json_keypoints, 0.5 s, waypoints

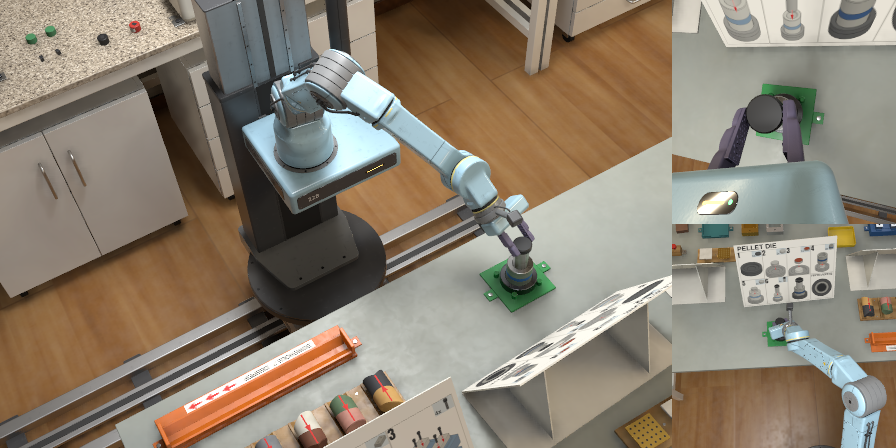R 702 178 138, 68 21 -70, 29 -96 0, 39. Camera 1551 -581 1649, -57 25 -78, 48 87 -8
{"arm": {"points": [619.6, 153.0, 221.4, 693.2, 206.4, 137.7, 710.3, 150.3, 137.6]}}

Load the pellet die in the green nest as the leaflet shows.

{"arm": {"points": [618.7, 152.7, 210.5, 693.4, 202.0, 126.7, 708.0, 154.6, 126.5]}}
